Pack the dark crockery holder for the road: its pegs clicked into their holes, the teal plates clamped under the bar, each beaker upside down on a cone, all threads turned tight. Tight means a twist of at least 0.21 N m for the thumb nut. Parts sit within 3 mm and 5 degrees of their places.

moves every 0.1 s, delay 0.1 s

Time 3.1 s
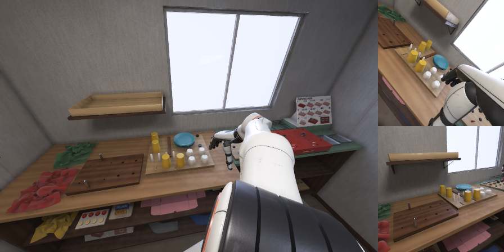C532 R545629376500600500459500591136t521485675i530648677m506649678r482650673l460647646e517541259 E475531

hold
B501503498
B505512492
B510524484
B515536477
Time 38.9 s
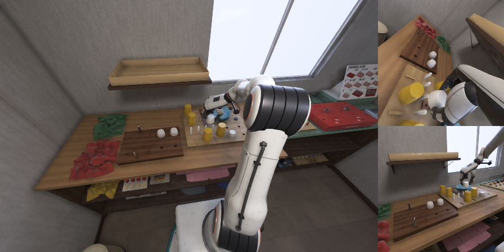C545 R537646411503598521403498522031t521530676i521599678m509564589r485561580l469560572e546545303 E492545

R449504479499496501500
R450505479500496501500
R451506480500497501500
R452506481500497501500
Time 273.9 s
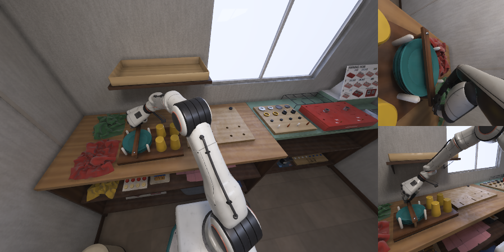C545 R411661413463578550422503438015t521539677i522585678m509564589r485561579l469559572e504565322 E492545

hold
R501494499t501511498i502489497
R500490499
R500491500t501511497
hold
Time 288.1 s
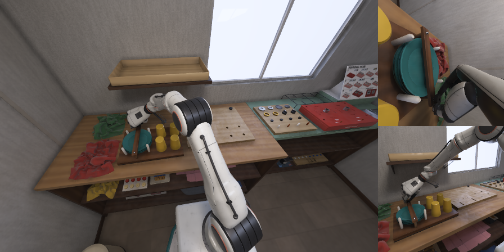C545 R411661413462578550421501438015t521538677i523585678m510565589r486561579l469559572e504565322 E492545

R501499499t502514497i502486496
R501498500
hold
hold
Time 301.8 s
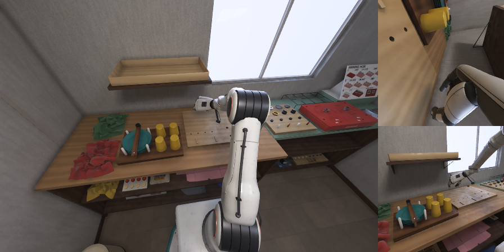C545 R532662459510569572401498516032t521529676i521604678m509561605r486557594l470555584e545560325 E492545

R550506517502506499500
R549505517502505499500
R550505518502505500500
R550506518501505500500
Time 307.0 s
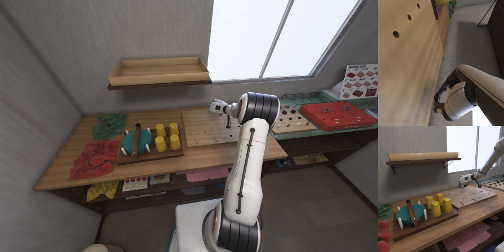C545 R560668459528563572407498537012t522544676i522590678m509564589r486560580l469559573e553563326 E492545

R457489465
R457489464
R458489465
R458488465
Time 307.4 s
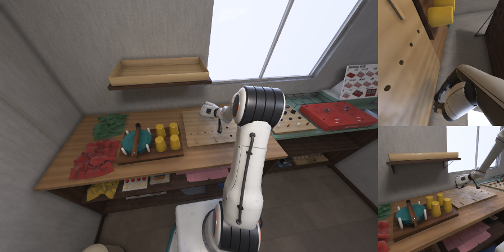C545 R541664444528563572407498537012t522544676i522590678m509564589r486560580l469559573e544552314 E492545

R457489465
R456489465
R457490467
R456490467
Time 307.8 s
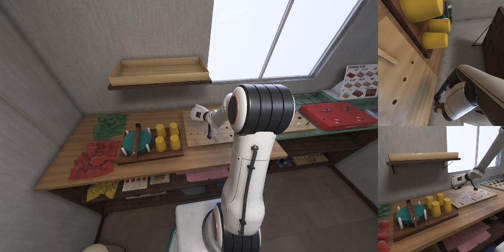C545 R522659429528563572407498537012t522544676i522590678m509564589r486560580l469559573e536544302 E492545

R456491467
R455491468
R455491469
R455492470
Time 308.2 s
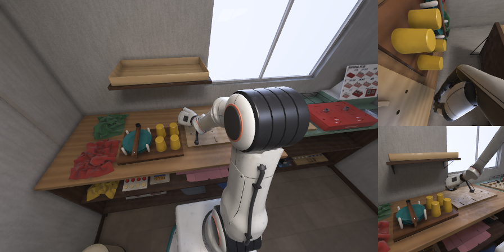C545 R502656416528564572407498537012t522544676i522590678m509564589r486560580l469559573e531539289 E492545

R458494473
R460495475
R463495477
R465496478
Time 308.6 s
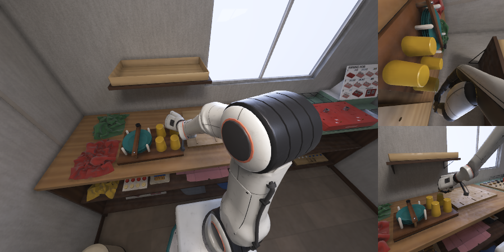C545 R484653404528564572407499537012t522544676i522590678m509564589r486560580l469559573e528537281 E492545

R467497479
R466497479
R464497477
R463498476
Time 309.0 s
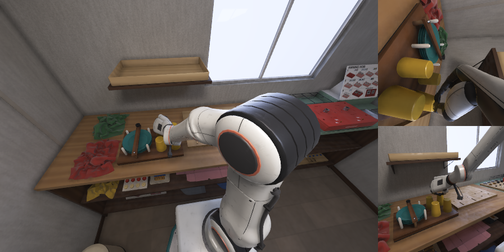C545 R469652395528564572407499537012t522544676i522590678m509564589r486560580l469559573e526537278 E492545

R460499474
R457500472
R455501470
R456503469
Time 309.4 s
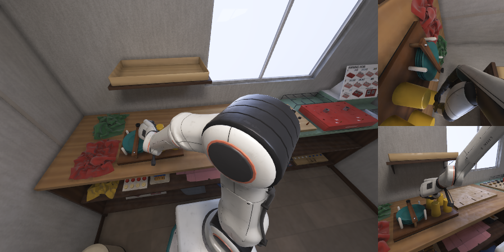C545 R450652384528563572407498537012t522544676i522590678m509564589r486560580l469559573e522537278 E492545

R456505467
R457506466
R459507467
R459510466
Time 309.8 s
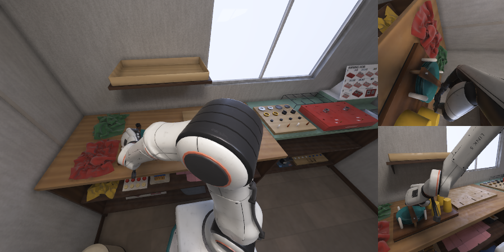C545 R430655370528563572407498537012t522544676i522590678m509564589r486560580l469559573e512539278 E492545

R466511471
R476510479
R487507488
R496503496
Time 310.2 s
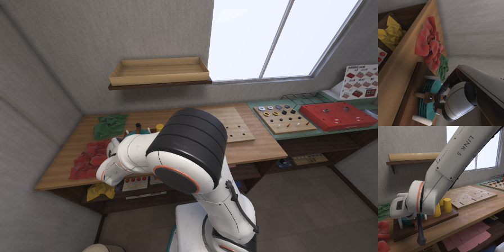C545 R417659359528563572407499537012t522544676i522590678m509564589r486560580l469559573e502543277 E492545

hold
hold
hold
hold
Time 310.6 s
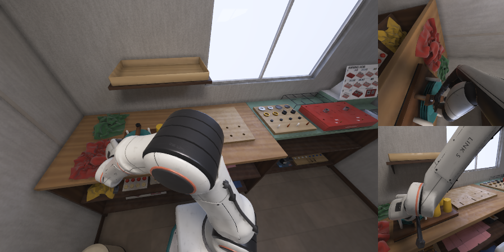C545 R416660359527564572407498537012t522544676i522590678m509564589r486560580l469559573e501544277 E492545

Rt501524493r499501499
R503500501
hold
hold
hold
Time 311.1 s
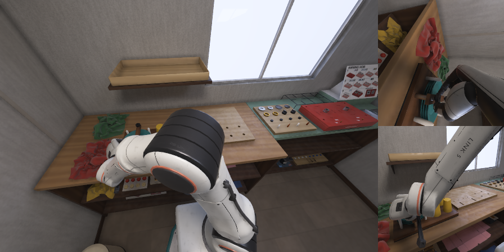C545 R417660359527564572407498537012t520544676i522590678m509564589r485561579l469559572e501544277 E492545

R503498498
R505498496500500499500
R505498496499500499500
R504498496
hold
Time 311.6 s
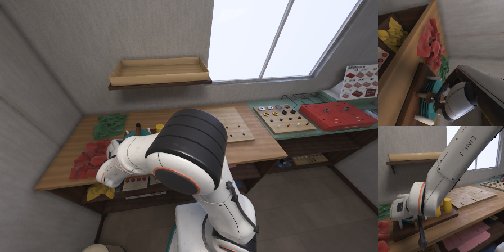C545 R418660358528564572407499536012t520544676i522590678m509564589r485561579l469559572e502543277 E492545

R502499499
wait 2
R502500500
R502500500499500500500
R502501500
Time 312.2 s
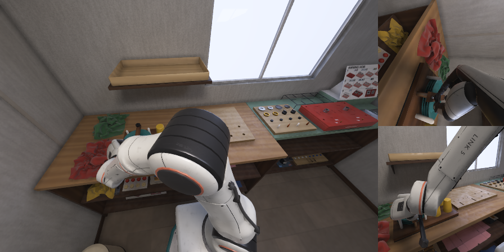C545 R419660357528564572407499537012t520544676i522590678m509564589r485561579l469559572e503543277 E492545

R502501500
R502502500
R501502500t504524492
R501502499
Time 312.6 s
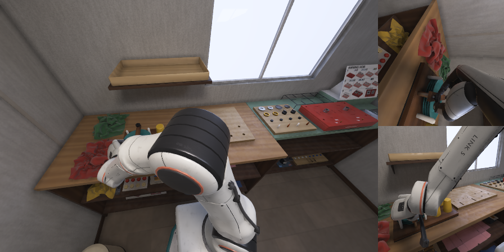C545 R419661358528565571407500537012t520544676i522590678m509564589r485561579l469559572e503543277 E492545

R501502499
R501503500
hold
R501499500
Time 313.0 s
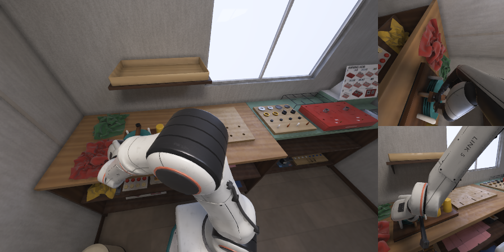C545 R419661358528564571407500537012t520544676i522590678m509564589r485561579l469559572e502543277 E492545

hold
hold
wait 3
R501500499
R501502499500502501500
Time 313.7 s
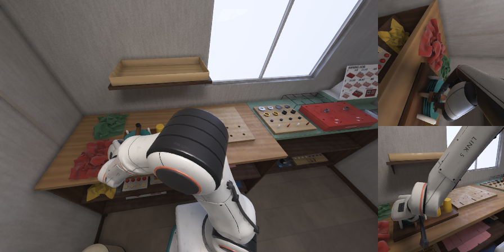C545 R419661358528565571407500537012t522544676i522590678m509564589r485561579l469559572e502543277 E492545

R500502500500507501500
R499501501500513500500
R498501501500516499500
R498501501500516499500
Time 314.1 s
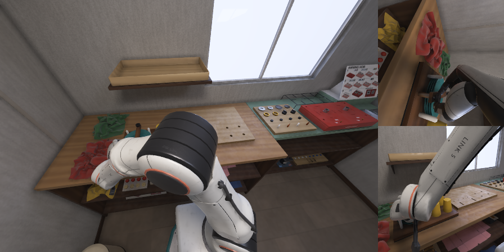C545 R419662358536565567413499549012t521544676i522590678m509564589r485561579l469559572e498545277 E492545

R498501501500516499500
R498501501500517500500
R499501501500517500500
R499501501500515499500
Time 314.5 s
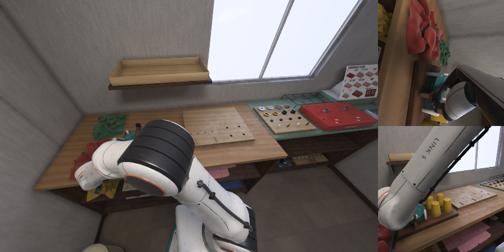C545 R418662358551565556427499568012t521544676i522590678m509564589r485561579l469559572e490550278 E492545

R500501500500509499500
hold
R501501499
hold
hold
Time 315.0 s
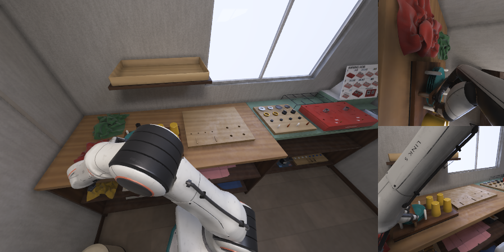C545 R418662358557565550435499576012t521544676i522590678m509564589r485561579l469559572e484553279 E492545

R501498499
R501496499
hold
R501497499
hold
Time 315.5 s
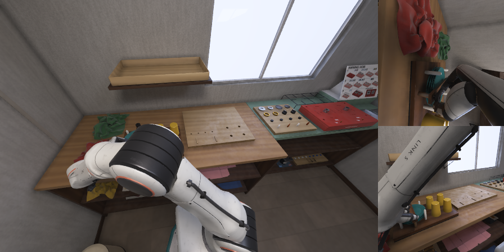C545 R419661358557565550435499576012t522544676i522590678m509564589r485561579l469559572e485553279 E492545

hold
R501496499t501512497i502488497
Rt499500500i500499500
R501496499t500499500i500501500
R501495499t500498500i500501500
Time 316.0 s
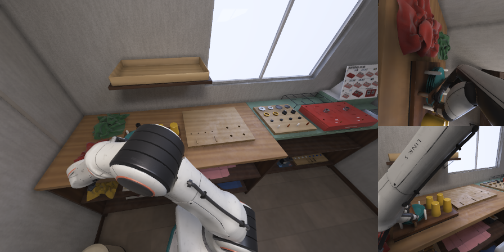C545 R419661358557565550435499576014t522543676i522592678m509564589r485561579l469559572e485553279 E492545

R501491499t500498500i500501500
R501487499t500497500i500502500
R501486500t500493500i500506500m500498506r500500504l500500503
R501487500t499493500m500499506r500498505l500499505
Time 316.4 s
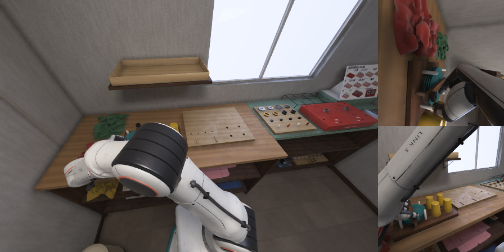C545 R419657358557565550435499576017t522540676i522594678m509564589r485561579l469559573e487552279 E492545

R501491500m499498512r500497510l501496506
Rm499499510l501497507
Rr500500505l500500504
Rr500500503l500501504
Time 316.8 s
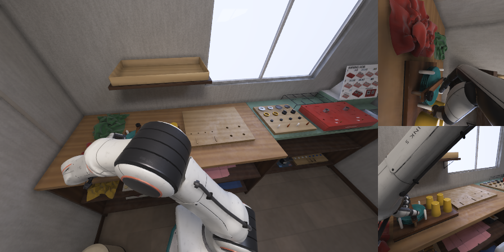C545 R418654358557565550435499576025t521534676i522599678m509561602r486558590l469555581e488550278 E492545

Ri499500500m500501502r500500503l501500502
Rt500494502i500507502m500500508l501499501
Rt500480503i501521503m499505531l501499500
Rt500464502i504535501m497534561l501500500
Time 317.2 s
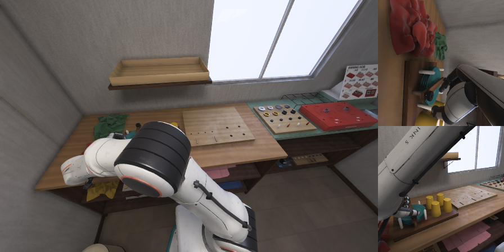C545 R419654358557565550435499576031t521530677i522604680m509561608r486558593l469556583e488551278 E492545

Rt500460498i509538497m499569564r500499501l501500501
Rt500470496i508524497m501579540
Rt500485496i508514497m503545512l500500501
Rm502525500
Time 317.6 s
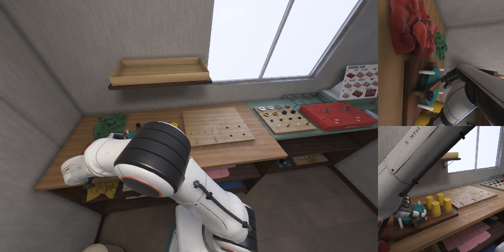C545 R419654358558565550435499576131t521488676i530645678m508635679r486557594l470556584e488551278 E492545

hold
hold
hold
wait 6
R501497500499501505500t500509502i500497501m500497500
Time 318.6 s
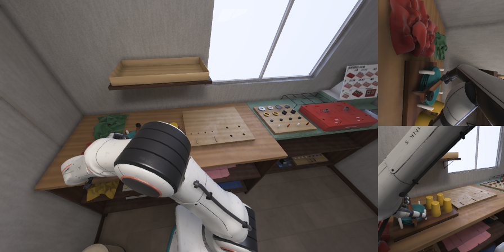C545 R419654358558565550435499576136t521484675i534649677m509649678r486557594l470556584e488551278 E492545

R502494500498503510500t500514502i500492501m500492500
R504492501498504513500t500516501i500488501m500489500
R504494501498504516500t500512500i500489500m500489500
R503495501498504517500t500510500i500490500m500489500
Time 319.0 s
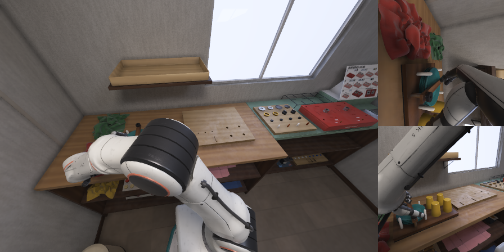C545 R419653358551572547438493578122t521498677i533640679m509641678r486557594l470556584e492548278 E492545

R504495501497504517500t500512500i500489500m500488500
R504495501497504516500t500514500i500489500m500488500
R504496501498504516500t500512500i500490500m500488500
R504497501498504517500t500510500i500490500m500488500
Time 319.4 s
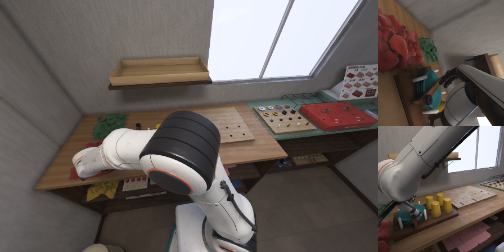C545 R419652358533585541447481582092t521512677i533626678m509627678r486557594l470556584e500544277 E492545

R504497501497504517500t500509500i500489500m500488500
R505497501497504517500t500508500i500489500m500488500
R504498501497504517500t500508500i500488500m500488500
R505499501498504516500t500508500i500488500m500489500
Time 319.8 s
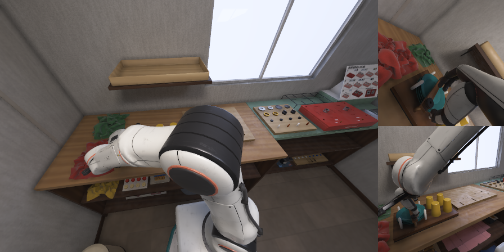C545 R419651358513592536458472586066t521524677i533612678m509611678r486557594l470556584e508541276 E492545

R505500500498504516500t500507499i500495499m500495499r500500499l501500499
R504502500498503514500t500499500i500498500m500498500r500501500l501500500
R503503501498502509500t500499500i500499500m500499500
R502503500499501505500t501513498i499491499m500492498r500500498l500500499
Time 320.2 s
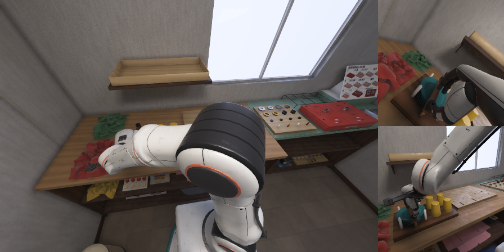C545 R419652358493594533470466589049t521532676i533603678m509602678r486557593l470556584e513539275 E492545

Rt500502500i500498500m500498500r500500501l500500501
Rt500507499i500496499m500496499r500500499l500500499
Rt499494501i501503500m500503501r500500501l500500501
R501501500
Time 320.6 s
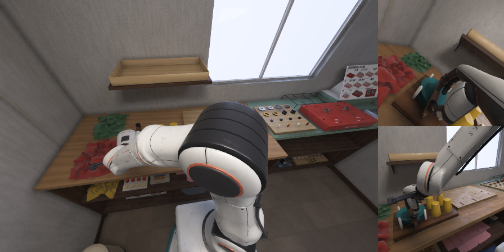C545 R419653358489594532472466590040t522536676i533598678m509598677r486557593l470556584e513539275 E492545

R500507502500501499500m500503501
R500513504
R500510503500500499500
hold
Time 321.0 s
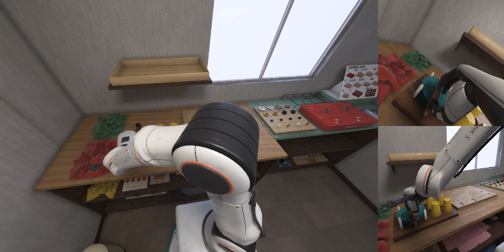C545 R419656359490594532473466590046t521533677i534600678m509600678r486557594l469556584e511540276 E492545

R501498500
hold
hold
R499499501
R496499502
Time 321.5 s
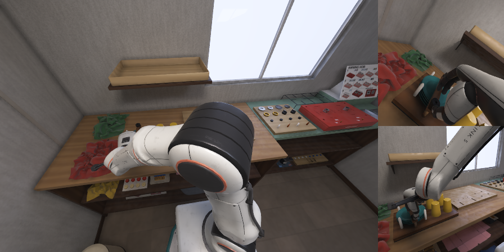C545 R419657360491594532472466590046t521533677i534600678m509600678r486557594l469556584e510540277 E492545

R495499502
R496500502
R496500502t501503500
R495499502t502504500
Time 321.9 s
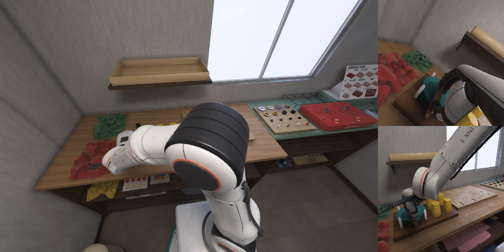C545 R417657360491594532472466590049t520530677i534600678m509600678r486557594l469556584e508541277 E492545

R494500503t502505500
R495500503t503506499
R497500504t502507499
R498500505t501507499
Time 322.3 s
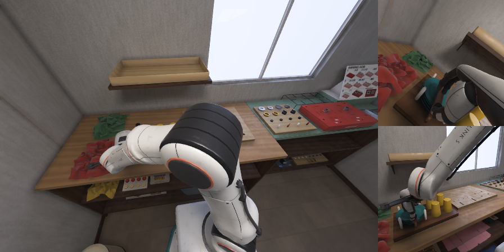C545 R414657361491594532472467590049t522529677i534600678m509600678r486557594l469556584e506541278 E492545

R498500506t500507499
R498500506t499507499
R499500506t498507499
R499499506t497506499
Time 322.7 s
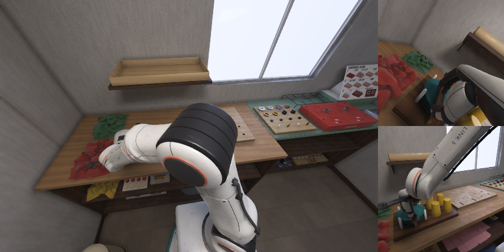C545 R413657363491594532472467590046t524532677i534600678m509600678r486557594l469556584e505542279 E492545

R499499506t496505499
R501500506t495503499
R503501506
R503501506t495498500
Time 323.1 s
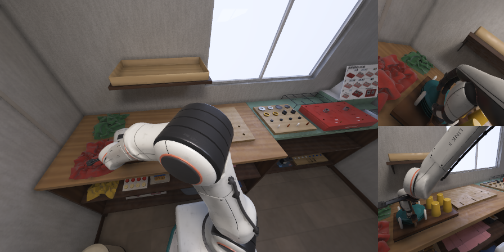C545 R412657365491594532472466590041t523538676i534600678m509600678r486557594l469556584e504543280 E492545

R504501506t494498500
R504501507t494497501
R504501507t493496501
R505501506t493495501
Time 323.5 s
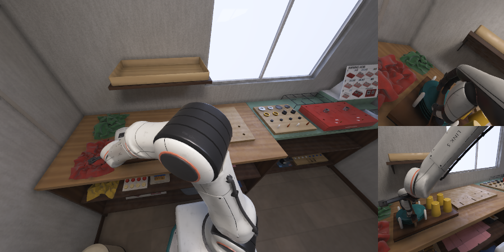C545 R412657368490594532473466590041t523538676i534600678m509600678r486557594l469556584e504543281 E492545

R506501504t494494500
R507501503t494493500
R508501502
R508501502t494491501
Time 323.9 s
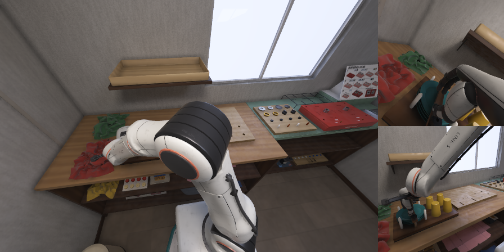C545 R413657370490594532473466590041t522537676i534600678m509600678r486557594l469556584e504543282 E492545

R508501501t495490501
R508501501t496489501
R509502501t496489501
R509502499t497488501
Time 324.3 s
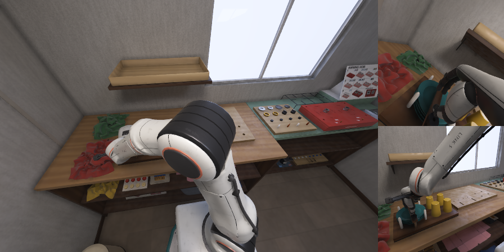C545 R415657371490594532473466590042t520537676i534600678m509600678r486557594l469556584e505543282 E492545

R508502497
R507502496t499488501
R507502496t500488501
R508502495t501487501
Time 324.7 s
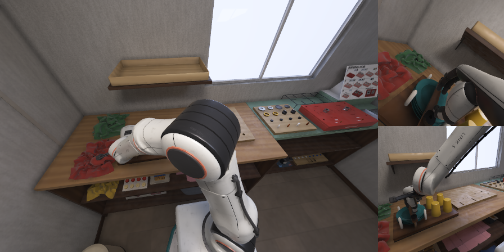C545 R418657371490594533472466590043t518535676i534600678m509600678r486557594l469556584e507542281 E492545

R507502495t502487502
R506501495t503488502
R505501494t505489502
R504501492t506492501
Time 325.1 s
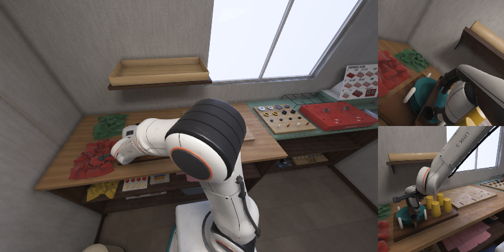C545 R420657371491594533472466590049t517530677i534600678m509600678r486557594l469556584e508541280 E492545

R503501492t506494501
R502500492t507496500
R502499492t508498500
R502499492t508500500
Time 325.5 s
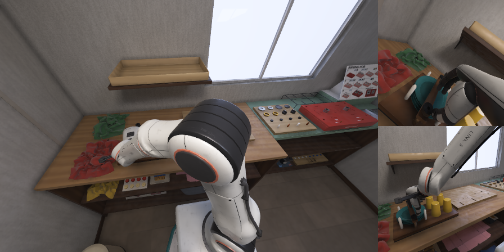C545 R421657368491594533472466590052t517526677i534600678m509600678r486557594l469556584e509541279 E492545

R501499493t508502500
R499499493t508503500
R498499493t508504500
R497498493t508505500
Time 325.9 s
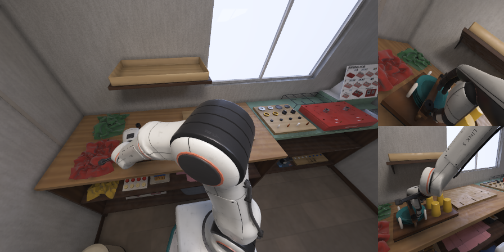C545 R422657366491594533472466590052t520526677i534600678m509600678r486557594l469556584e510540278 E492545

R496498494t508506500
R496498494t507508499
R496498495t507509499
R496498496t507510499
